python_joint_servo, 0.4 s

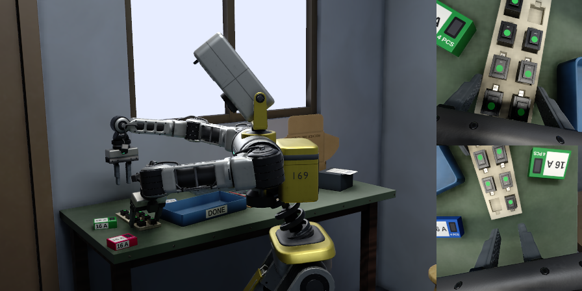R joints 94 56 -85 80 -89 98 -95, 500 -360 133, 0 1 -100, 87 49 0, 29. L joints 82 -13 -98 74 -110 58 -148, 416 -230 17, 23 -41 -88, -87 -49 0, 83. Torso joints 331. Base. Camera 213 1512 557, -3 -99 -16, -100 4 -3
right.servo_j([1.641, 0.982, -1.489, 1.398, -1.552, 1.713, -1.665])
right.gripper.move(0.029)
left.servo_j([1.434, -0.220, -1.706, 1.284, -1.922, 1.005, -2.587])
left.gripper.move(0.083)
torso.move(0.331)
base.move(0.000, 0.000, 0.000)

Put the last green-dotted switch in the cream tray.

right.servo_j([1.686, 1.059, -1.441, 1.469, -1.466, 1.797, -1.300])
right.gripper.move(0.051)
left.servo_j([1.521, -0.134, -1.681, 1.457, -1.977, 1.129, -2.265])
left.gripper.move(0.076)
